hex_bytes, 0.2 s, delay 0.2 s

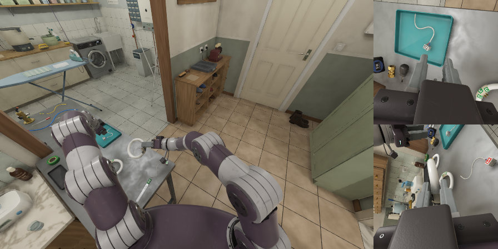R -239 608 438, -94 28 19, 34 79 51, 19. L -545 620 553, -21 88 43, 77 42 -49, 29. Base. Camera 781, 0 71 70, 100 0 0

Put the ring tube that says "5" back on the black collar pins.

800800800800800800FFF83DA8F6E66458FA6D8AFA800800800
